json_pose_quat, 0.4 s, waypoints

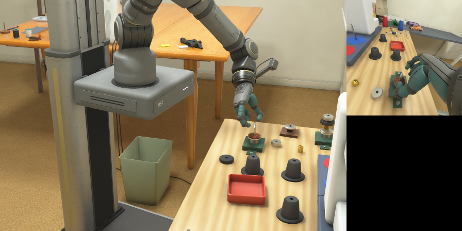R 485 -85 62, 51 -10 -85, -19 -98 0, 25, tips 13 13 91, 14 65 91, 5 37 59. Base. Camera 842 -1147 544, -45 80 -38, 87 49 0
{"arm": {"position": [0.485, -0.085, 0.062], "rotation": [0.025, 0.958, -0.094, 0.271], "gripper": 0.025, "thumb": [0.013, 0.013, 0.091], "index": [0.014, 0.065, 0.091], "middle": [0.005, 0.037, 0.059]}, "base": [0.000, 0.000, 0.000]}

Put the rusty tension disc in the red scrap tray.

{"arm": {"position": [0.489, -0.089, 0.028], "rotation": [0.027, 0.959, -0.100, 0.264], "gripper": 0.029, "thumb": [0.013, 0.010, 0.090], "index": [0.013, 0.067, 0.091], "middle": [0.005, 0.037, 0.062]}}
